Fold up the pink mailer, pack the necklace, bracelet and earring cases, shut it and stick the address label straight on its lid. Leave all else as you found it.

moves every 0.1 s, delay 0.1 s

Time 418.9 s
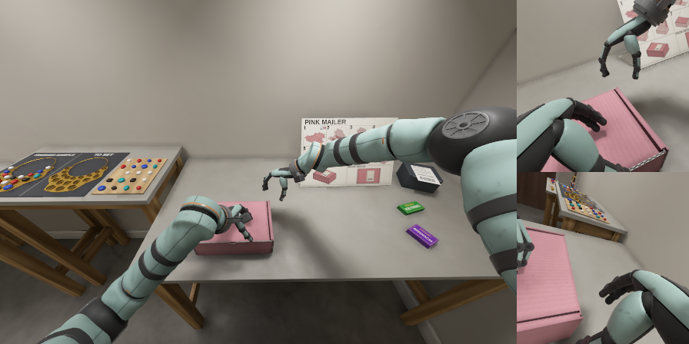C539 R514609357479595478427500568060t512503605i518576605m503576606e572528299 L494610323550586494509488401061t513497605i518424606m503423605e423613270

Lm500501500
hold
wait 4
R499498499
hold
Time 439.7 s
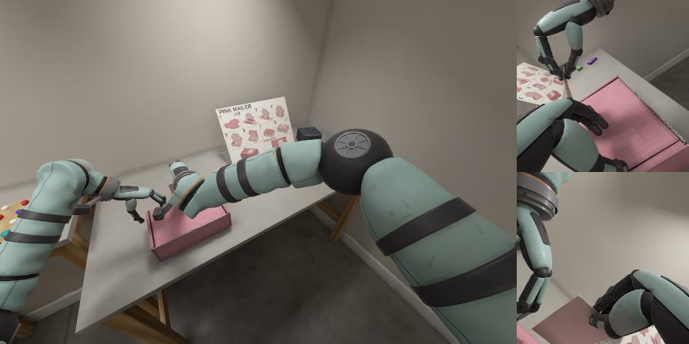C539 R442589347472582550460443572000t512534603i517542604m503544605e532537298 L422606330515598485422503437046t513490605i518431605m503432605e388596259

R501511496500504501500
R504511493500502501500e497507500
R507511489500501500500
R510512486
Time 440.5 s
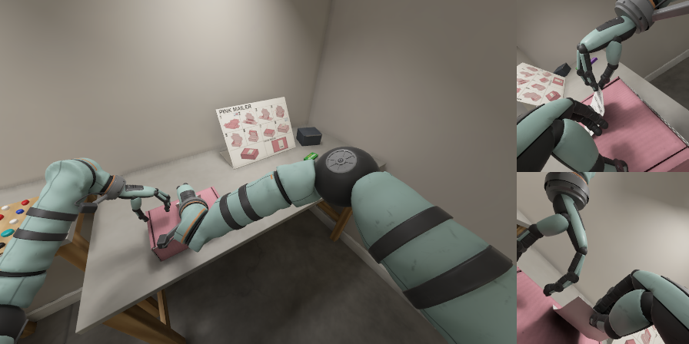C539 R447601338473582551464443573000t512534603i516541605m503544605e534543299 L426607333516598485422503437046t513490605i518431605m503432605e390596261

R507520489e500514501 L530503518
R506520491 L530504517
R504518493 L528505515
R503510495e502515501 L523509512e522508512
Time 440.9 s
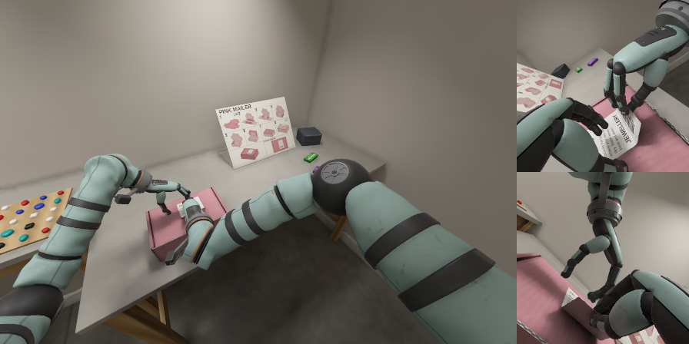C539 R450612334473582551464443573000t512534603i516541604m503543606e534550300 L439610342515598485422502437046t513490605i518431605m503432605e400598271

R502502498 L517513508
L509513504
L503510501
hold
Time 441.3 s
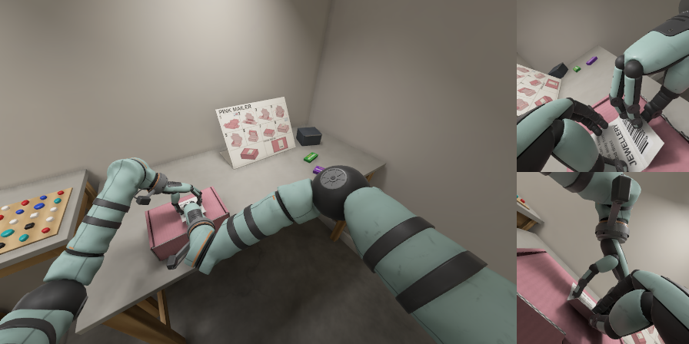C539 R450612334473582551463443573000t512533604i516541604m503543606e535552300 L444615344516598485422503437046t513490605i518431605m503432605e405601273

L500503499
L500502499500500501500m500499501
Lm500498501
Rt502511496i501492497m500498499
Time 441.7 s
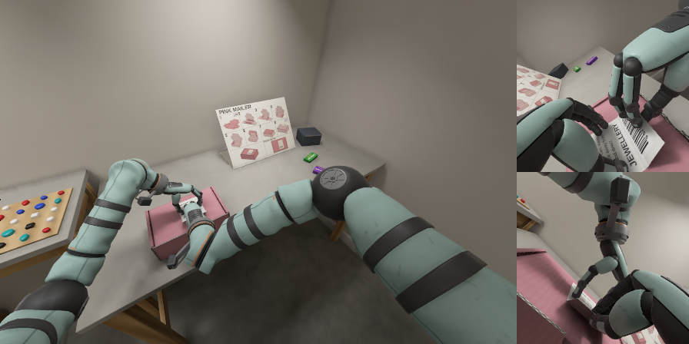C539 R450612334473582551463443573000t512533604i516541604m503543606e535552301 L444615345515598486422503437045t513490605i518431605m504432605e405601273

Rt501504499i500498499m500499500
Rt500499500i500501500m500501500 Lt499500500m499498501
Rt500499500m500502500
Rt500498500i500502500m500502500 Lm499497502
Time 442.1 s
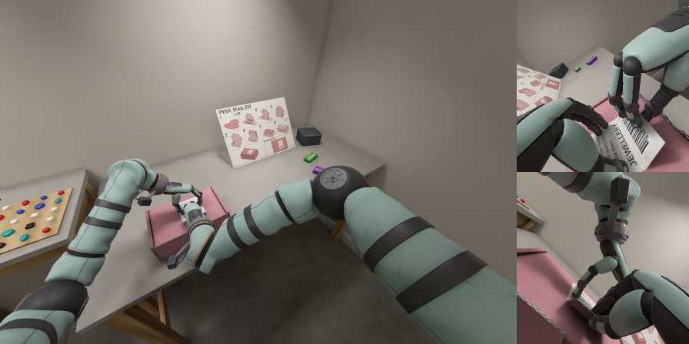C539 R450612334473582551463443573000t512532604i516542604m503544606e535552301 L444615345515598486422503437045t513490605i518431605m504432605e405601273

Rt500498500i499503500m500503500
Rt500494500i499508500m500507500
Rt501489500i500511501m500511500
Rt501488500i501510501m500509500 L500503499t499500499m499496501
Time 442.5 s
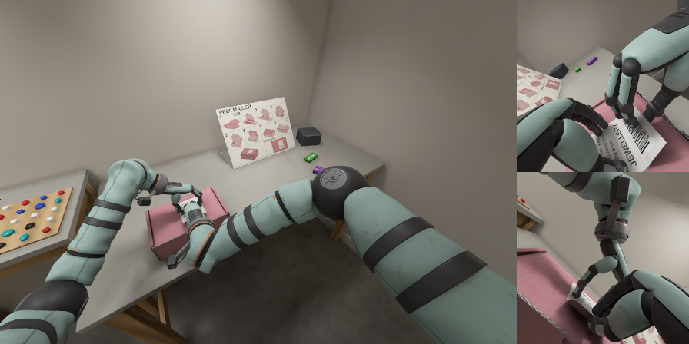C539 R450613334474582551463443573011t512526604i515549604m503551606e535552300 L444615345515598486422504437045t513490605i518431605m504433605e405601273

Rt501490500i502506501
Rt501492500
Ri501501500 Lt499500500m499495502
hold
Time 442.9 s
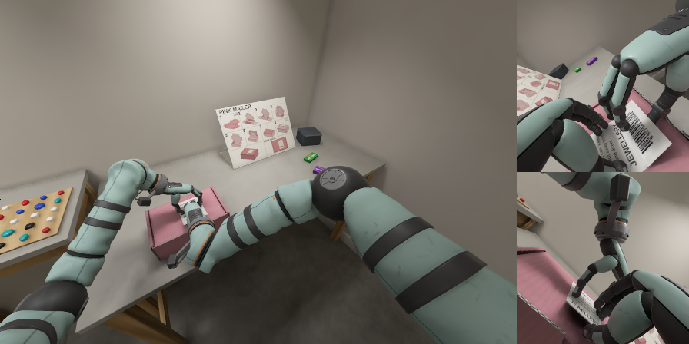C539 R450613335474582551464443573024t512519604i517555605m503556606e535552300 L444615345516598486422504438046t512490604i518431605m504433605e405602272

Rt500502500 Lm498495502
Rt500506500
Rt500507500 Lt501500500
Lm499495502
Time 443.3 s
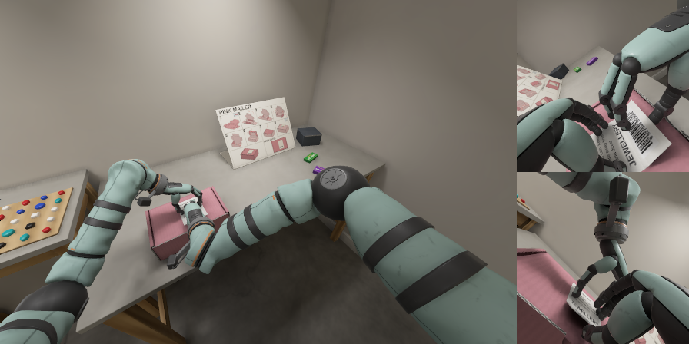C539 R450612334473582551463443573024t513519604i517555605m503556606e535552301 L444615345516598486422504437046t512490604i518431605m503432605e405602273

Lm499494502
hold
R500499500
hold
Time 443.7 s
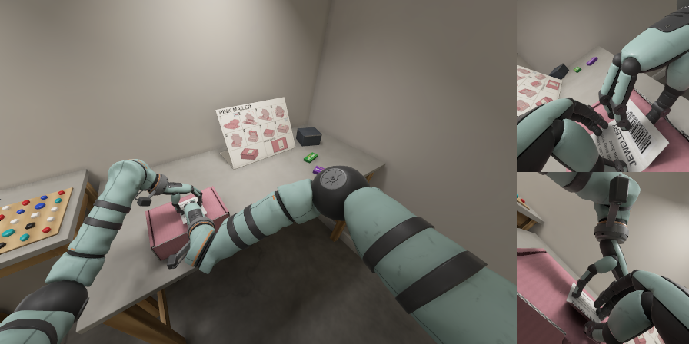C539 R450612334474582551463443573020t513523604i517555605m503556606e535552301 L444615345516598487422504438046t513490604i518431605m503432605e405602273

hold
R505497494
R511496488 Lm499493502
R518495492500496500500
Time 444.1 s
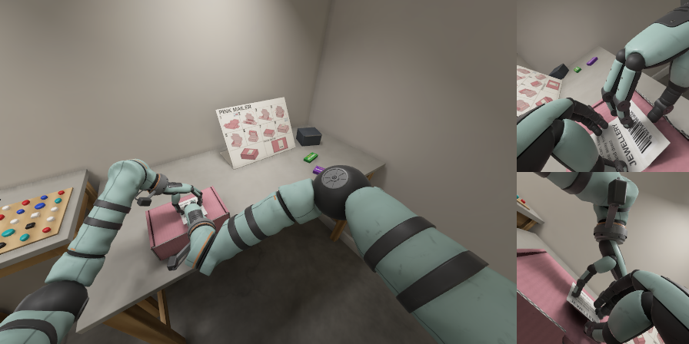C539 R451612333474582551463443573020t513523604i517555605m503556606e535552301 L444615345516598487422504438046t513490604i518431605m504432605e405602273

R525495502499492499500e527485507
R529495516499489499500e532479506
R529496528499487499500e533480504
R521499532498489498500 Lm498493502
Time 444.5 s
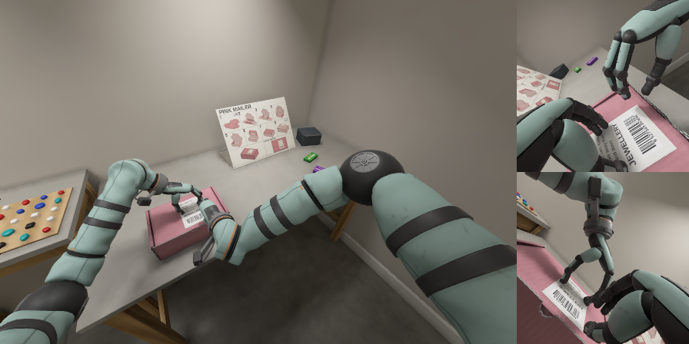C539 R462610336468583546454444568020t513523604i517555605m503556606e546547303 L444615345516598487422504437046t513490604i518431605m504432605e405602273

R511503530499492498500
R504508519500495500500 L500502499m498492502
R501511507 L499501501
R500507501 L495501507m499492502
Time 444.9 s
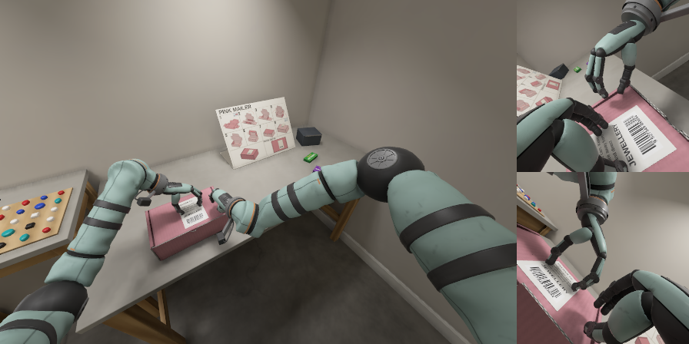C539 R466613346464584542445445563020t513523604i517555605m503556606e554545304 L444615345516598486422504437046t513490604i518431605m503432605e405602273

L491501513
Rt499498501 L489501516
L490502514m499497501
Rt499497501 L500502500m499499501
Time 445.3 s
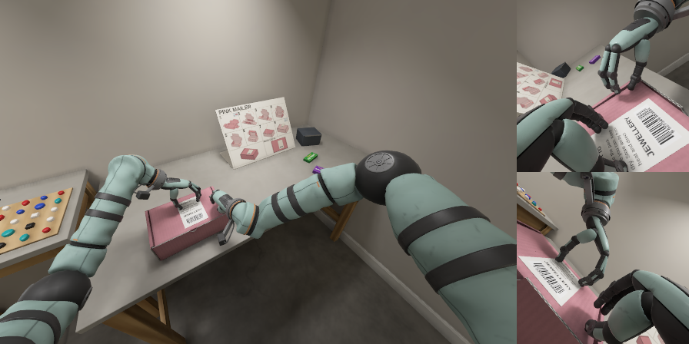C539 R466614346464584542446445563018t513525604i517555605m503556606e554547304 L440615351516598486422504438049t513490604i518431605m504426606e406599276

Rt499496501 L510502483m498501501
L514503475m499502501
Rt499495501 L516503473m500504500e498514485
L517503473m501505500e499513485
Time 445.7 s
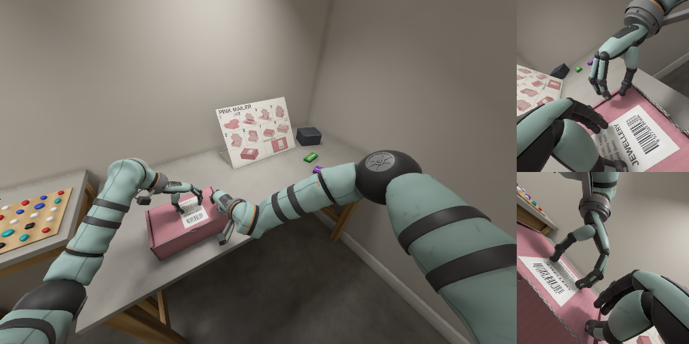C539 R466614346464584542446445564018t513525604i517555605m503556606e554547304 L444615344515598487422504437049t513490604i518431605m501426606e404601273

R501499500t499494501 L516501474m501505500e497510487
R500494499 L512495479m502504500
R500488499t498494501e497489499 L509489485m502503500
R501489499t499497501e497490499 L505490491m501501499
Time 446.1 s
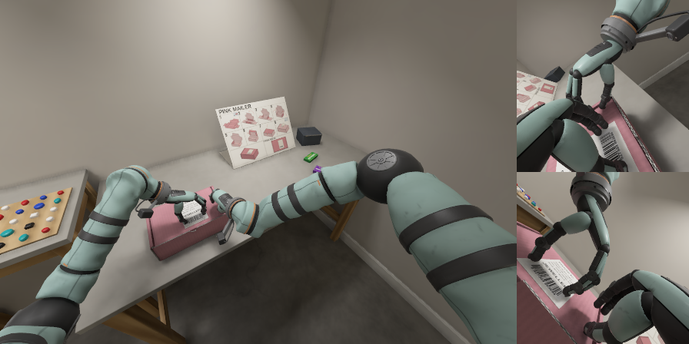C539 R465612346464584542446445564023t512520605i517555605m503556606e554544303 L451613334515598486422503437046t513490604i518431605m503431606e402605266

Rt500502500e499498500
L501498498
Rt501503499
hold
hold
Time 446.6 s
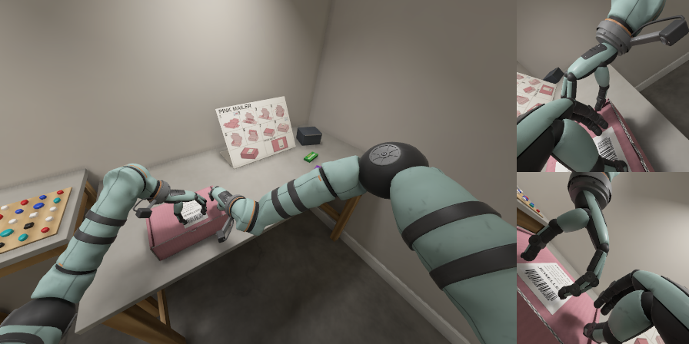C539 R466611346464584542446445564020t513523604i517555605m503556606e554543303 L451612333515598486422503437046t513490604i518431605m504432605e402604266

R501498498
hold
hold
hold
R504487499t500494500i500506500m501505499 L497487496t500505500i500495500m500494500
